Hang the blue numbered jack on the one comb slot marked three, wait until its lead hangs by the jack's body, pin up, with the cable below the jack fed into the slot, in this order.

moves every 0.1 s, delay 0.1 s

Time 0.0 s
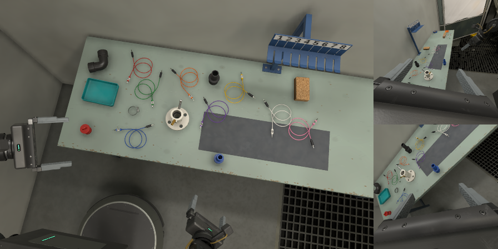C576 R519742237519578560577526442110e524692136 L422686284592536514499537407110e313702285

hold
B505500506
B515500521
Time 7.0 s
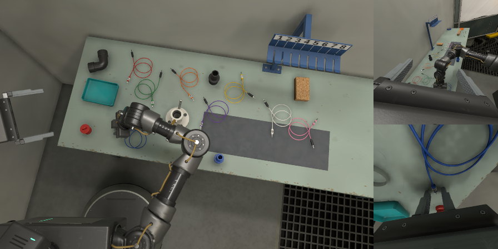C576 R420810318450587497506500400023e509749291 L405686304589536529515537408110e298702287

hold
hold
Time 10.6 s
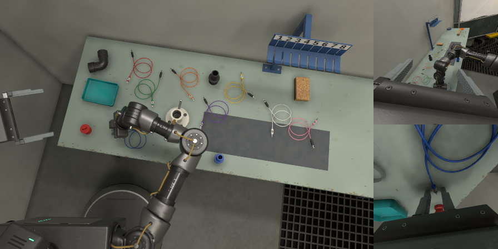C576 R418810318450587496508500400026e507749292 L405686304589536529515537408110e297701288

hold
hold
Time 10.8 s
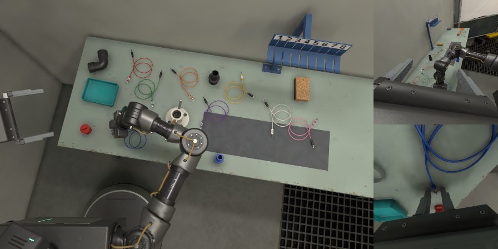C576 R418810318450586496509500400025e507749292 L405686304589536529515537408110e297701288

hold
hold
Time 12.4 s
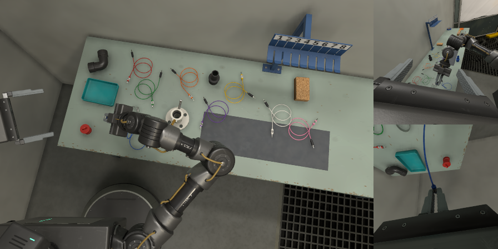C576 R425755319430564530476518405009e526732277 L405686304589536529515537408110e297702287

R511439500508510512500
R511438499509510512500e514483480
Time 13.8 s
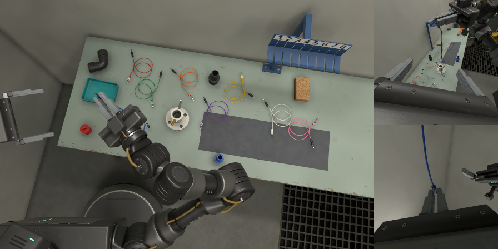C576 R443671311436501577426527438009e535709255 L405686304589536529515537408110e297702287

R520442482511510511500e496479486
R522444481510510511500e497480484
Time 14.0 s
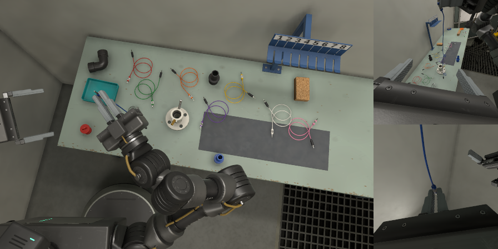C576 R448656307443488581419525447009e534705253 L405686304589536529515537408110e297702287

R531448483510510510500
R539455487509510509500
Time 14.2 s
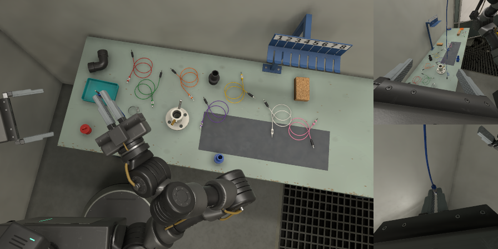C576 R453645303450478584414522455009e533701250 L405686304589536529515537408110e297702287

R549468495507509508500
R556481501504508506500
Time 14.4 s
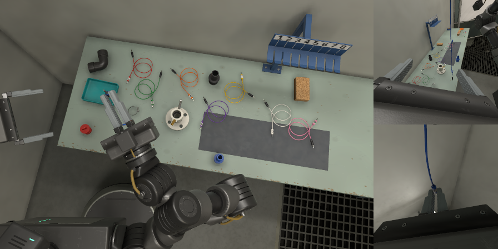C576 R461636301457470585410520462009e534699247 L405686304589536529515537408110e297702287

R561492507502506504500
R561499510501505503500e521525484
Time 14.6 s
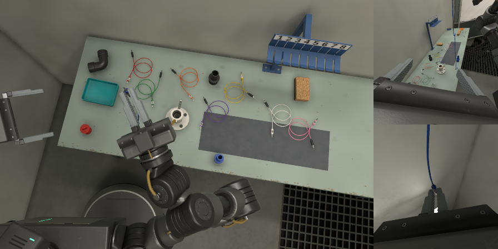C576 R473633301463466587407517467009e536702244 L405686304589536529515537408110e297702287

R560503512500505502500
R559504512500505502500
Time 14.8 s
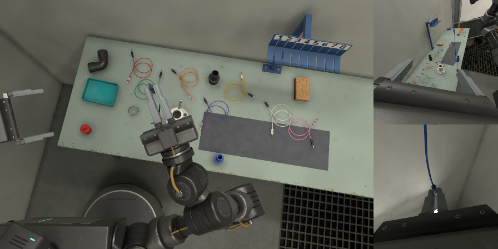C576 R485633303467465588406516470009e541707241 L405686304589536529515537408110e297702287

R558506513500505502500
R558507514500505502500
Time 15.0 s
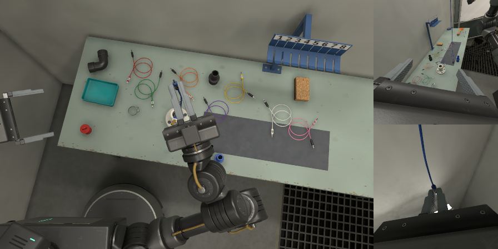C576 R497634305470465589405515473009e544712238 L405686304589536529515537408110e297702287

R559508515500505502500
R558509514500505502500
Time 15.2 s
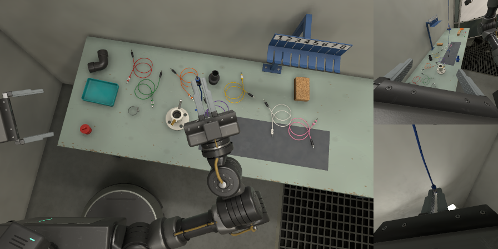C576 R509636308473465590404513477009e546716236 L405686304589536529515537408110e297702287

R557512514500505502500e509516487
R557514515500505502500e508514488
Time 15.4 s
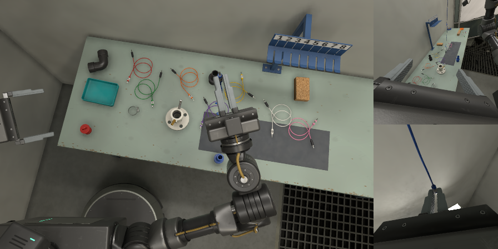C576 R521638311477465591403512480009e548720234 L405686304589536529515537408110e297702287

R557515515500505502500e507514489
R556518517499505502500
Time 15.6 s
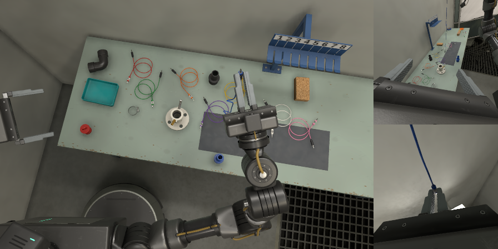C576 R533641314480464591402511483009e550723231 L405686304589536529515537408110e297702287

R554521518499506503500
R552523518500506502500
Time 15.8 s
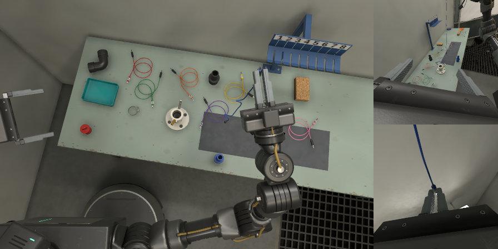C576 R544645317484465592401509486009e551725230 L405686304589536529515537408110e297702287

R550527518500505502500
R548530519500505502500
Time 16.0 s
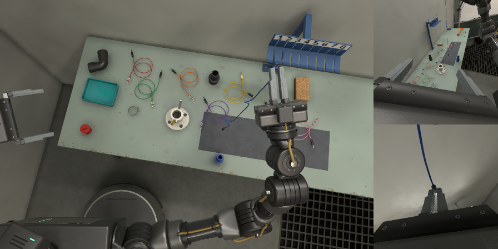C576 R555650320488465593401508490009e552728229 L405686304589536529515537408110e297702287

R545535520500505502500
R541538521500505502500
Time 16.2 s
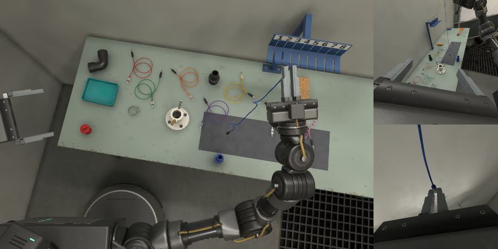C576 R565656324491465593400506493009e552731228 L405686304589536529515537408110e297702287

R537542521500505502500
R532545522500505502500
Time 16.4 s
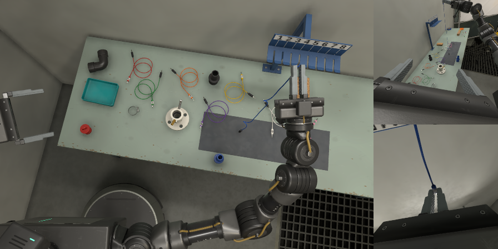C576 R573664328495465593400505496009e553734227 L405686304589536529515537408110e297702287

R527549521499505502500
R522550521499505502500
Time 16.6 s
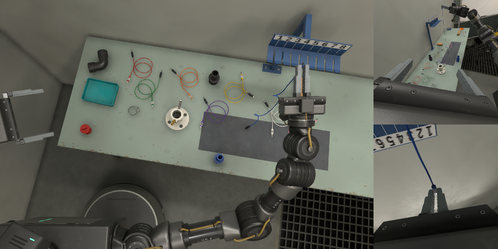C576 R580674333499465594400504500009e554737226 L405686304589536529515537408110e297702287

R516551520500505502500
R511550520500504502500
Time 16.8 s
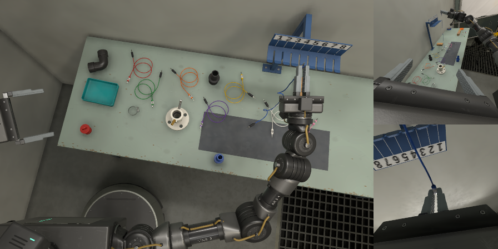C576 R584684337502466594400502503009e554741225 L405686304589536529515537408110e297702287

R507543516500504502500
R504532511
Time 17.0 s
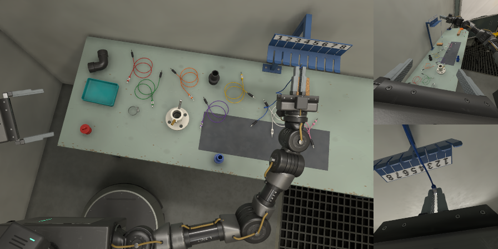C576 R586692340505465594400501506009e555744224 L405686304589536529515537408110e297702287

R501517505
hold
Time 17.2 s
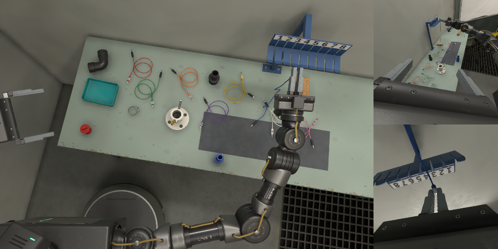C576 R587699342507466594400500508009e555745224 L405686305589536529515537408110e297702287

hold
hold
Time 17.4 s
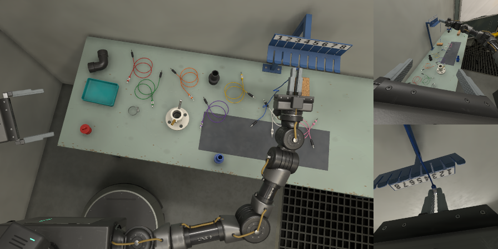C576 R587701343507465594400500508009e555746224 L405686304589536529515537408110e297702287

hold
hold
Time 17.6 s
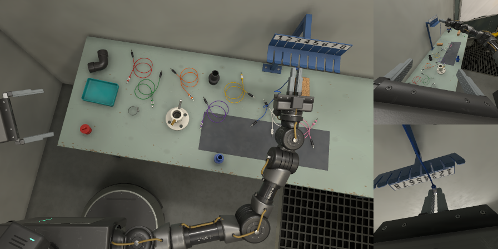C576 R587700343507466594400500508009e555746224 L405686304589536529515537408110e297702287

hold
R499499501
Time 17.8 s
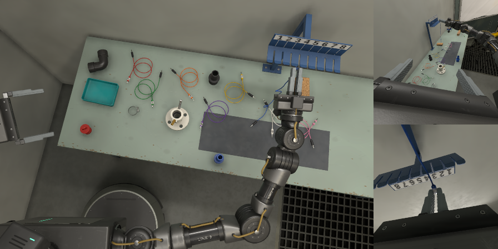C576 R587701343507466594400500508009e555746224 L405686304589536529515537408110e297702287

hold
hold
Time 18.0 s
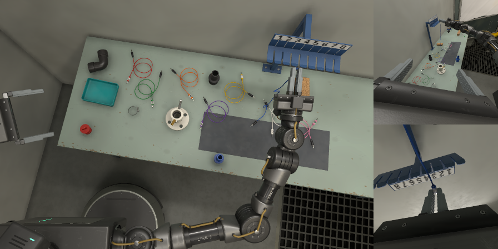C576 R587700343507465594400500508009e555746224 L405686304589536529515537408110e297702287

R500500500500501500500
hold
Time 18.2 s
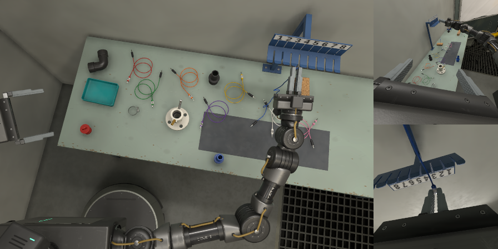C576 R587700343507466594400500508009e555746224 L405686304589536529515537408110e297702287

hold
hold
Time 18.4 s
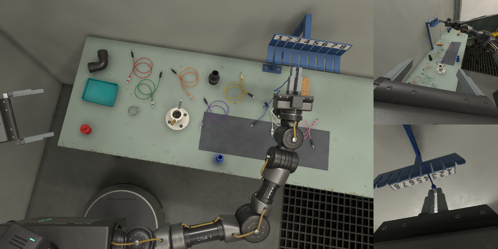C576 R587700343508466594400500509009e555746224 L405686304589536529515537408110e297702287

hold
R499501503498502500500
R498502507496505501500
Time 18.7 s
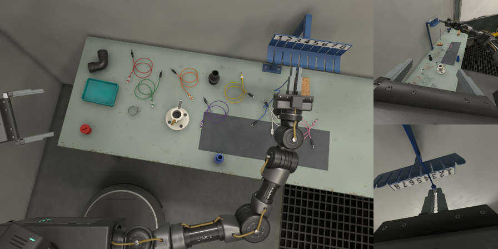C576 R587700343508466594400500509009e555746224 L405686304589536529515537408110e297702287

R497503510495507501500
R498503510495507501500
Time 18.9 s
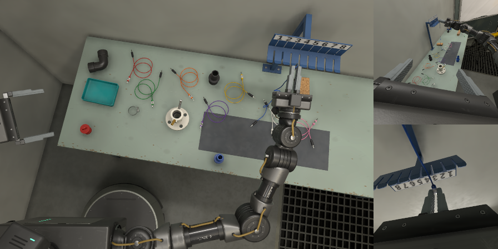C576 R586701345512469594401500513009e555745224 L405686304589536529515537408110e297702287

R499502511e498496508 Le500500500
R501502512
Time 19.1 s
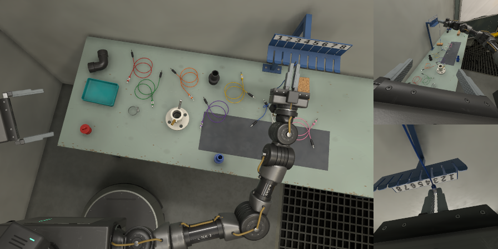C576 R586702347517472595402500517009e554745226 L405686304589536529515537408110e297702287

R502501511
R501503511
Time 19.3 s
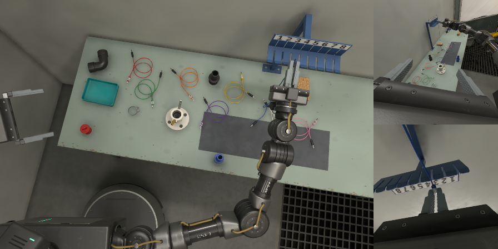C576 R586702349517472595402500518009e554744228 L405686304589536529515537408110e297702287

R501503510
R501503509
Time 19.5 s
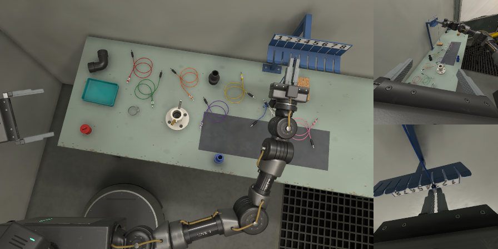C576 R587703352517472595402500517009e553744230 L405686304589536529515537408110e297702287

R501503509
R501503509
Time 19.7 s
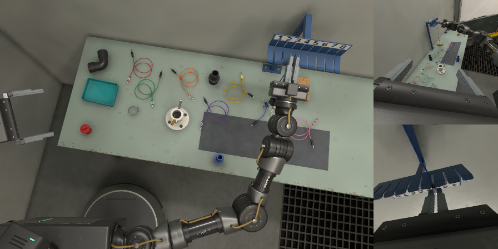C576 R587703354517472595402500517009e553745232 L405686304589536529515537408110e297702287

R501502508
R501502505
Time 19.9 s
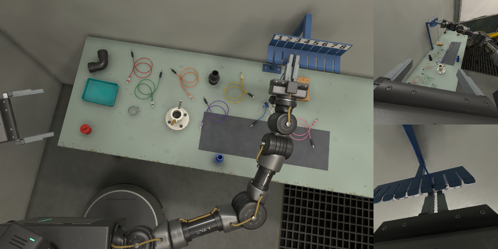C576 R587704356517472595402500518009e552745234 L405686304589536529515537408110e297702287

hold
R500500500
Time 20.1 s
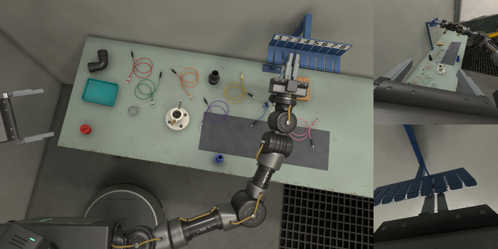C576 R588705357517472595402500517009e552745236 L405686304589536529515537408110e297702287

hold
hold
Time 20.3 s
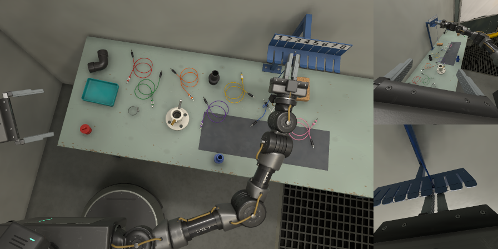C576 R588704357517472595402500518009e552745236 L405686304589536529515537408110e297702287

R500500500
hold
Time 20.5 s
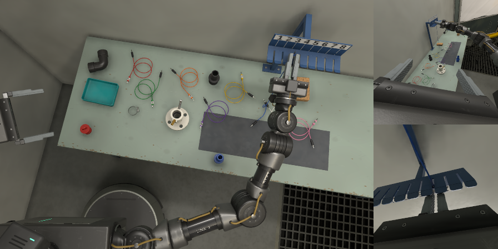C576 R588704357517472595402500518009e552745236 L405686304589536529515537408110e297702287

hold
hold
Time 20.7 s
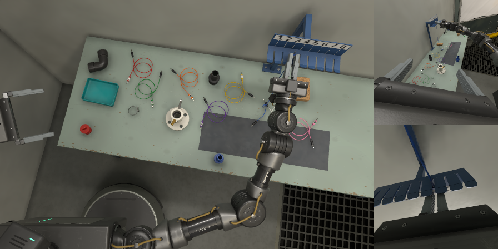C576 R588705357517472595402500518009e552745236 L405686304589536529515537408110e297702287

hold
hold
hold
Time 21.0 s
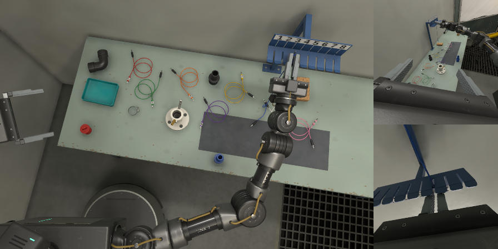C576 R588705357517472595402500518009e552745236 L405686304589536529515537408110e297702287

hold
R500500500500500500520
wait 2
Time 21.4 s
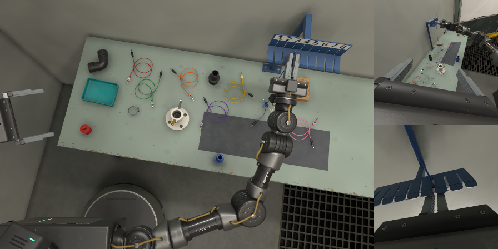C576 R588705357517472595402500518009e552745236 L405686304589536529515537408110e297702287

hold
hold
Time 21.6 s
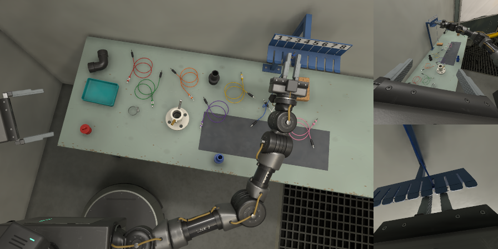C576 R588705357517472595402500518027e552745236 L405686304589536529515537408110e297702287

hold
hold
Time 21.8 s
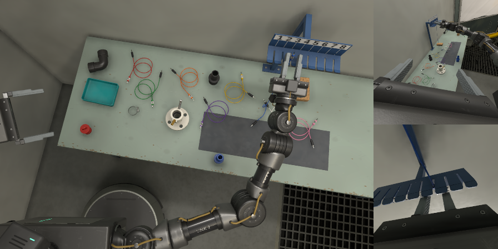C576 R588705357517472595402500518029e552745236 L405686304589536529515537408110e297702287

hold
R499499498
